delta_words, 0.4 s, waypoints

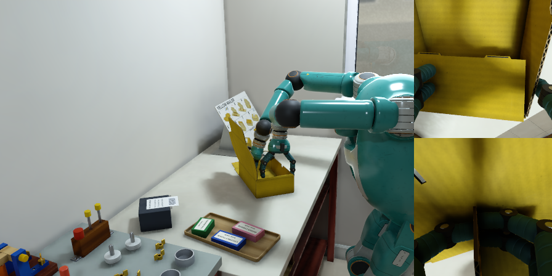R 144 690 1553, -32 95 -2, -16 -8 -98, 0, tips 0 -14 127, 12 2 126, -12 1 128. L 245 617 1395, -9 99 -12, 98 11 16, 108, tips 0 64 145, 12 -60 147, -12 -64 146. Base. Camera 693, -2 30 95, 100 7 0

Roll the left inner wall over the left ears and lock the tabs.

R right 4 down 21 away 3 tipright 1t500513494i500491497m500491494 L down 12 near 6 tipnear 1 cw 8 tipright 21 close 14t500495501i500499500m500505501 B500500500
